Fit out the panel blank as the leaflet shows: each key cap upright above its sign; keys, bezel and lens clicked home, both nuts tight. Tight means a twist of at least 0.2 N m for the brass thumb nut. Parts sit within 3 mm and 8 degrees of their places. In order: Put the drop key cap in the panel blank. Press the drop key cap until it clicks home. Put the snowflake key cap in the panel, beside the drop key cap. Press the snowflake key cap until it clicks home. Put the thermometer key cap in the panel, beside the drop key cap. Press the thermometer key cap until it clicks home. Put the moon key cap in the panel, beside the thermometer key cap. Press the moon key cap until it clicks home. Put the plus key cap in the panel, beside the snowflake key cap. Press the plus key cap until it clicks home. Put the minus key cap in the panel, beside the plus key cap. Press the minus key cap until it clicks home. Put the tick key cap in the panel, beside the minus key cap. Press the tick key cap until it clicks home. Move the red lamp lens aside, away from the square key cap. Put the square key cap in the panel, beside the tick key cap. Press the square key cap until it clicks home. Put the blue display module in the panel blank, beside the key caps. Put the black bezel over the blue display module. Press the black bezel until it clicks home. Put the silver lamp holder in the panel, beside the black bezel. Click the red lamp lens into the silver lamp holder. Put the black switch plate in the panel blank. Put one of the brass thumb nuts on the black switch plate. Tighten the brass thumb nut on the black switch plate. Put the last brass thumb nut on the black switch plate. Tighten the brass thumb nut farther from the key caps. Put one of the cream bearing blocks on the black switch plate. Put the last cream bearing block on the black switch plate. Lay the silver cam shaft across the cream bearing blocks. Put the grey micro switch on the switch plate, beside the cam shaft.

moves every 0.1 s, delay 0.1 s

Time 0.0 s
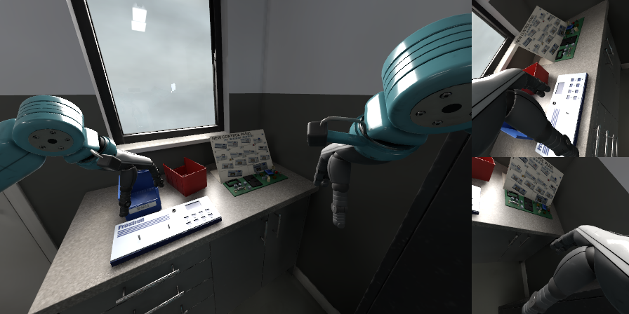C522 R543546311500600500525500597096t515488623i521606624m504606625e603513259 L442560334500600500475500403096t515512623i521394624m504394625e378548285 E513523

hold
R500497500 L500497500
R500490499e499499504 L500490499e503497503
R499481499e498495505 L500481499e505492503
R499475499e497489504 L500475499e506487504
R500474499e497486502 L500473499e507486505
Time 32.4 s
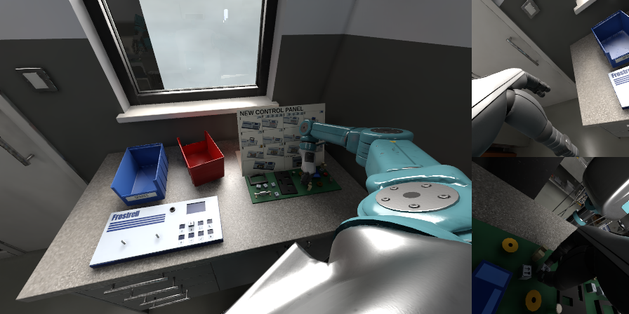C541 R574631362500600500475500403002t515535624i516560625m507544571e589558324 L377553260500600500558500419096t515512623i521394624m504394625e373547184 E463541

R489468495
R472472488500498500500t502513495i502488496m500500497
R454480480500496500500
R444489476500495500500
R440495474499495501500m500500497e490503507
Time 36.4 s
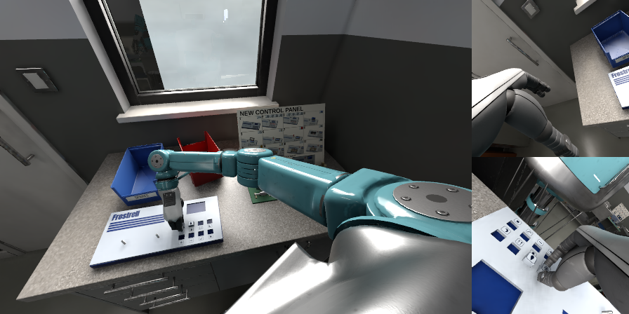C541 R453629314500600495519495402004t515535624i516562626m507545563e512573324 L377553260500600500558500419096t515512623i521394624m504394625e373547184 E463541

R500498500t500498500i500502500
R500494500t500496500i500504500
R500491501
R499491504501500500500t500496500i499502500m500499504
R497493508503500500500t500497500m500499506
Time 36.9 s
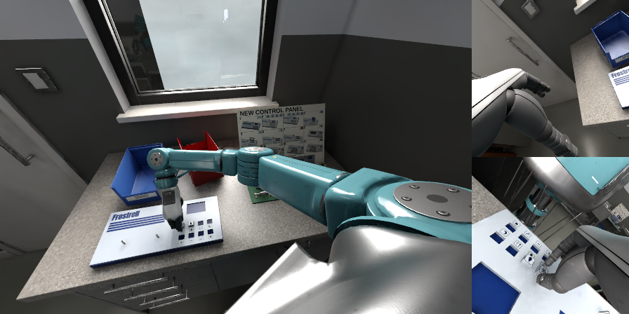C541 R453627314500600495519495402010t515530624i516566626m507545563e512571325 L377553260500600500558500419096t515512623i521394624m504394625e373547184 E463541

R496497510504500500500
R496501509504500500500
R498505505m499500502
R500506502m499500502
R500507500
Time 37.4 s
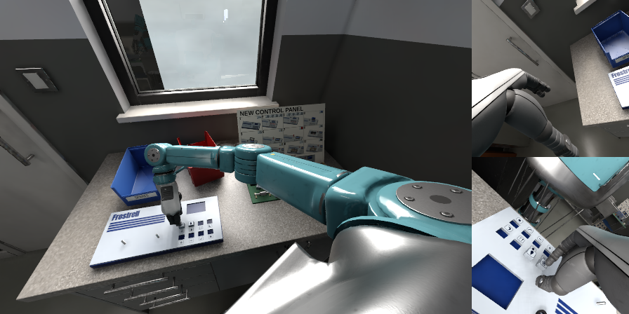C541 R452626318500600500519500402012t515528624i515566626m507544569e510570324 L377553260500600500558500419096t515512623i521394624m504394625e373547184 E463541

R500508500m500500502
R500508501m500500502
Ri500501500m500500502
Rm500500502
Rm500500502
Rm500500502
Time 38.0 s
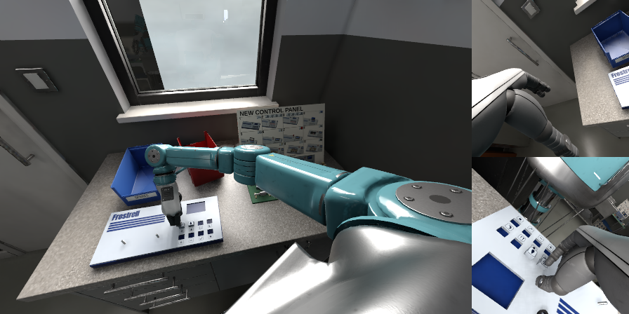C541 R452627318500600499519499402011t515528624i515565625m506543572e509570324 L377553260500600500558500419096t515512623i521394624m504394625e373547184 E463541

R501503501i500501501m500500502
R501496501
R508488504501503500500
R520481508500506501500
R536484514500510501500e547498523
R550490520500514500500
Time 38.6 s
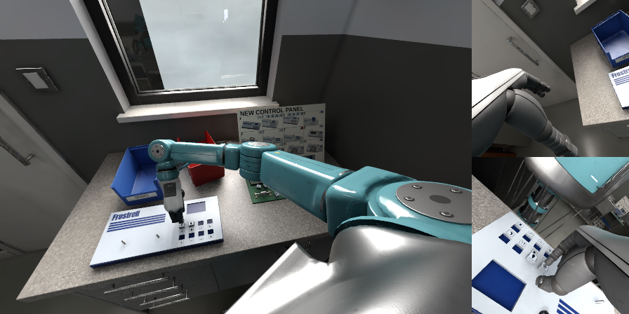C541 R458621320500600500513500401012t515528624i515567626m506543574e522569330 L377553260500600500558500419096t515512623i521394624m504394625e373547184 E463541

R558495523499517500500
R561498524499520500500
R562500525499522499500
R562500525499523499500
R561500525500524500500e570485492
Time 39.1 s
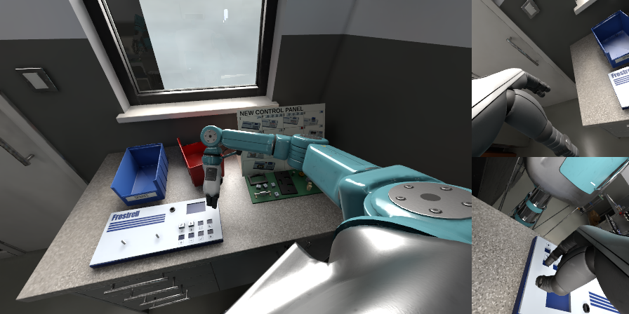C541 R489619332500600500478500403012t515528624i515567626m506543574e560569333 L377553260500600500558500419096t515512623i521394624m504394625e373547184 E463541

R561500524500525500500e567479487
R561500524499526500500
R561500524499526500500
R561500524500526499500
R561500525500526499500
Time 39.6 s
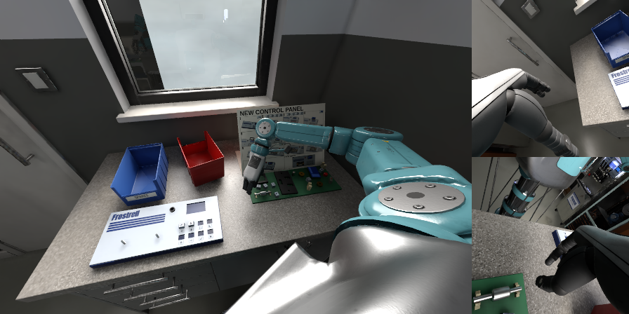C541 R518619343499600500439500420012t515528624i515567626m506543574e587559325 L377552260500600500558500419096t515512623i521394624m504394625e373547184 E463541

R561500525500525500500
R561501525500524500500
R561500525500523500500
R561500524500522500500
R560501524500520499500
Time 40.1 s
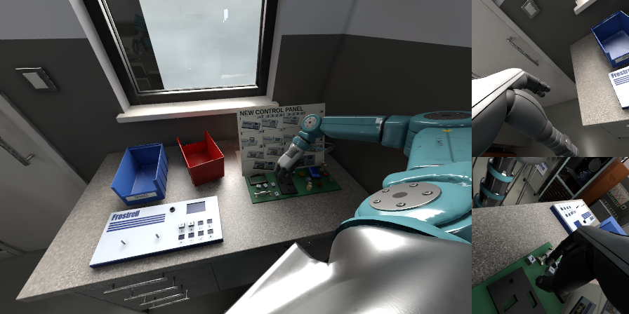C541 R555619357500600500409499459012t515528624i515567626m506543574e604541312 L377552260500600500558500419096t515512623i521394624m504394625e373547184 E463541

R558503523500517499500
R550507520500514500500
R537512515501510500500
R523512509501506499500
hold
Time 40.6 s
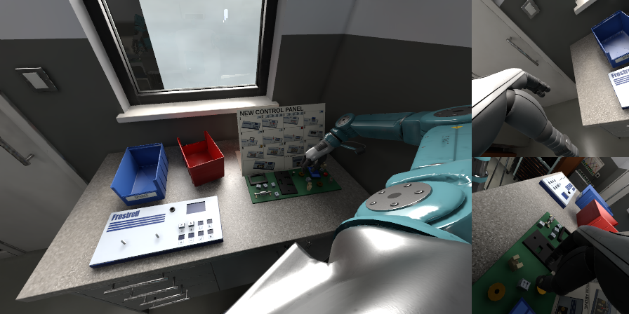C541 R580623366499600500401499485012t515528624i515567626m506543574e604542312 L377552260500600500558500419096t515512623i521394624m504394625e373547184 E463541

hold
hold
R500500500
R500501500
R501505497
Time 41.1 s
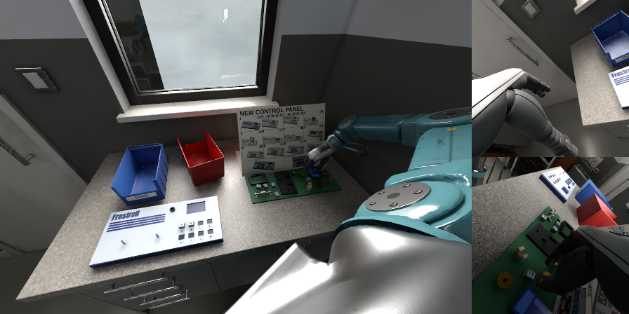C541 R582623367500600500401500486012t515528624i515567626m506543574e604542312 L377552260500600500558500419096t515512623i521394624m504394625e373547184 E463541

R501509495
R501513495
R500516496499500500500
R500516498
R500514499
